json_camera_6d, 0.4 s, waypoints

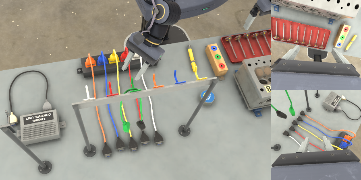R -12 -61 920, -45 73 51, -78 -61 18, 45. L 471 -256 1048, -5 46 88, -94 28 -21, 110. Camera 953, 5 -47 -88
{"right": {"position": [-0.012, -0.061, 0.920], "rotation": [-0.442, 0.315, -0.840, -0.775, -0.605, 0.181], "gripper": 0.045}, "left": {"position": [0.471, -0.256, 1.048], "rotation": [0.348, 0.839, -0.418, -0.936, 0.285, -0.206], "gripper": 0.110}}

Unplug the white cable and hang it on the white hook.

{"right": {"position": [0.048, -0.157, 0.966], "rotation": [-0.739, 0.066, -0.671, -0.423, -0.820, 0.385], "gripper": 0.045}, "left": {"position": [0.471, -0.256, 1.048], "rotation": [0.348, 0.839, -0.420, -0.936, 0.284, -0.207], "gripper": 0.110}}
